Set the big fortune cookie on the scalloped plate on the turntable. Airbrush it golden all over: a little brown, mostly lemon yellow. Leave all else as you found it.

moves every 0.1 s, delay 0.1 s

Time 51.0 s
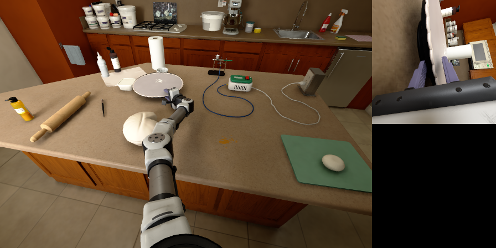C542 R472630466446517583490401514030e477600333 E500542

R500500500500500500496
hold
R500498500500500500496
hold
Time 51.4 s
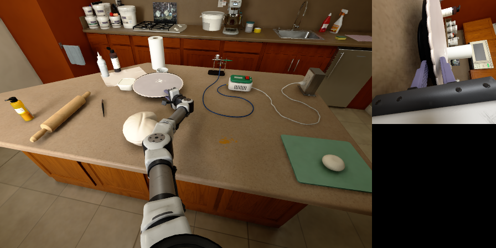C542 R472631466446517583490402514026e477600332 E500542

R500498500500500500496
hold
hold
hold
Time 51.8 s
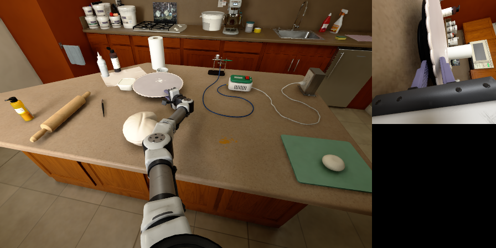C542 R472630466446517583491401515026e477600332 E500542

hold
hold
hold
hold
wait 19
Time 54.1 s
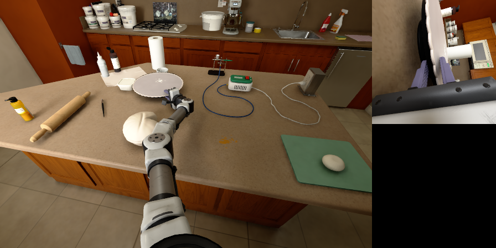C542 R472630466446517583491401514026e477600332 E500542

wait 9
R503499493
R507499486e480498494
R509499482
R509499483
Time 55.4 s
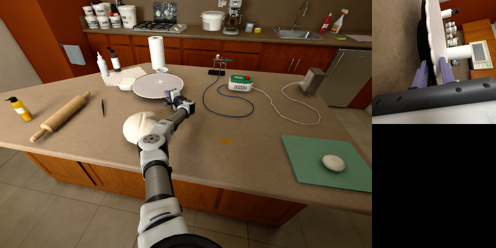C542 R473630461446516582491401514025e471600331 E500542

R509500483
R509500483
R509499483
R508499484
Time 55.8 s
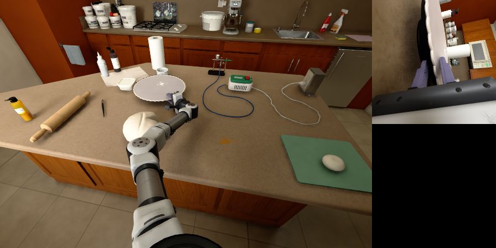C542 R477630454446516582491401514025e464601328 E500542

R505499490
hold
hold
hold
hold
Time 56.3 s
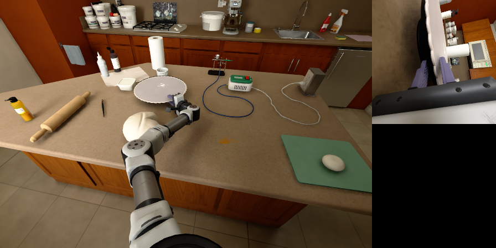C542 R478630451446516582491401514025e462601327 E500542

hold
hold
hold
hold
hold
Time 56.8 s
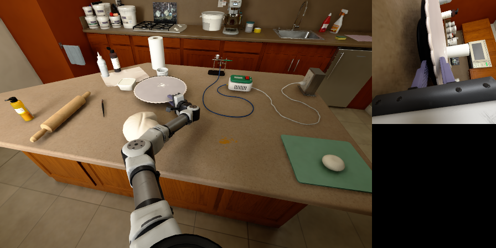C542 R478630451446516582491401514025e462601327 E500542

hold
hold
hold
hold
hold
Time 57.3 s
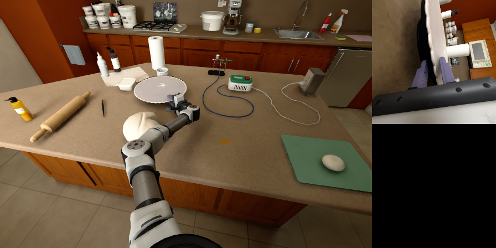C542 R478630451446516583491401514025e462601327 E500542

hold
hold
hold
hold
hold
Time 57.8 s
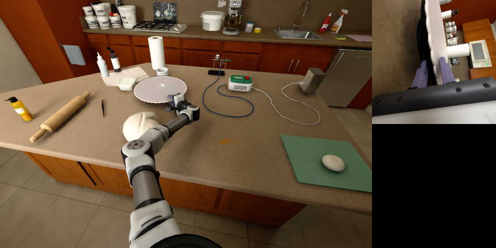C542 R478630451446517583491401514025e462601327 E500542

hold
hold
hold
hold
hold
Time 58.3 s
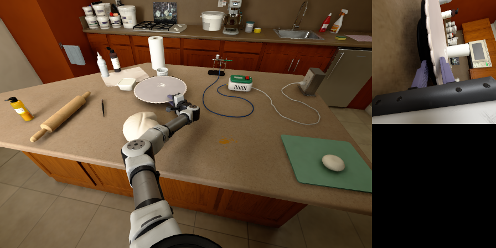C542 R478630451446517583491401514025e462601327 E500542

hold
hold
hold
hold
hold
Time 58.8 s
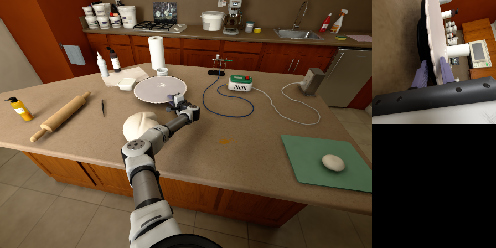C542 R478630451446517583491401514025e462601327 E500542

hold
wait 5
R501499499500500499524
hold
hold
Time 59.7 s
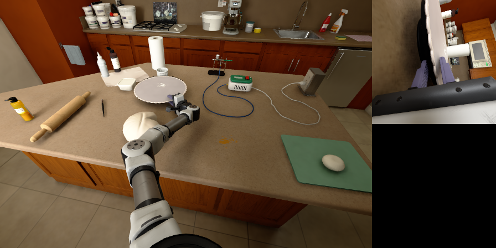C542 R478630451446516582491401514025e462601327 E500542

hold
R499501500
hold
hold
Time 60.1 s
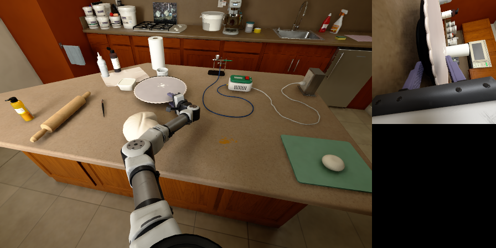C542 R478630451446517583490401514049e462601327 E500542

hold
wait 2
R502500497
R506499491
R510499486e492498496
